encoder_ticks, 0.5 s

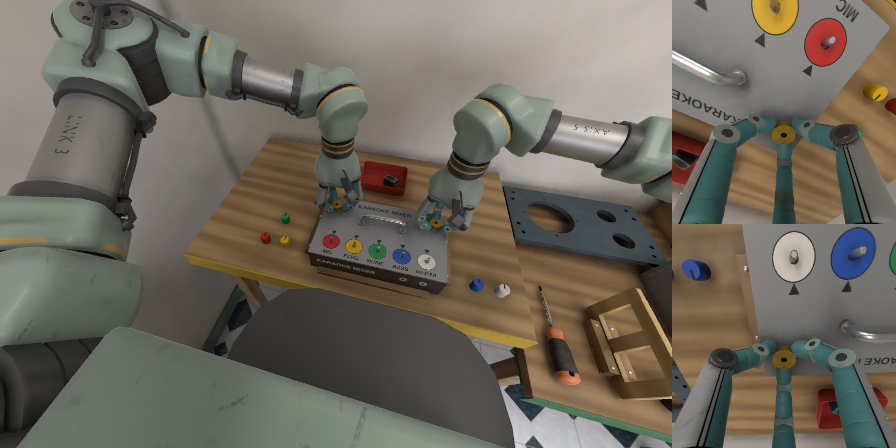R joints 96 30 -94 106 -119 106 165, 474 -109 73, 0 0 -100, 54 84 0, 19, tips 0 -18 146, 15 9 146, -15 9 146. L joints 109 28 -113 106 -103 87 -162, 473 116 73, 0 1 -100, -87 50 1, 19, tips 0 18 147, 16 -8 147, -15 -8 146. Torso joints 265. Base. Camera 99 19 494, 59 16 -79, 25 -97 0
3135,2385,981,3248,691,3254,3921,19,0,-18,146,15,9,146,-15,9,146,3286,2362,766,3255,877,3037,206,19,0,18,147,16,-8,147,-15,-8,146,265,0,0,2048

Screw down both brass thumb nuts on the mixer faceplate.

3138,2385,981,3247,694,3257,3919,5,0,-13,145,11,7,144,-11,5,144,3287,2361,767,3254,878,3039,204,6,0,15,146,13,-6,145,-11,-6,145,266,0,0,2048
